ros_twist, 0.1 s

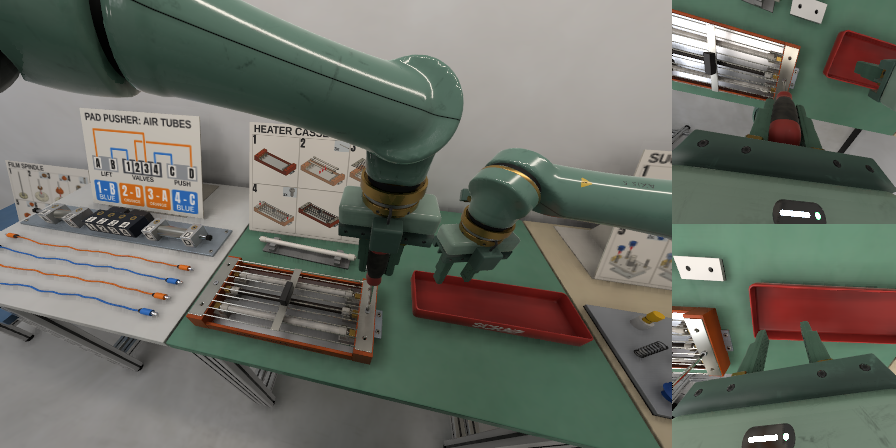R 393 -272 101, 0 0 -100, -5 -100 0, 45. L 369 -99 197, 0 0 -100, -31 -95 0, 29. Base. Head -8 43. Camera 171 -11 472, 73 -10 -68, -13 -99 0

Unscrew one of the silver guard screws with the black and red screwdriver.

right_twist: {linear: {x: 0.000, y: 0.000, z: 0.000}, angular: {x: 0.00, y: 0.00, z: 0.00}}
right_gripper: {position: 0.045}
left_twist: {linear: {x: -0.001, y: 0.001, z: 0.012}, angular: {x: 0.00, y: 0.03, z: 1.58}}
left_gripper: {position: 0.000}
cmd_vel: {linear: {x: 0.000, y: 0.000}, angular: {z: 0.00}}
head: {pan: 0.00, tilt: 0.00}
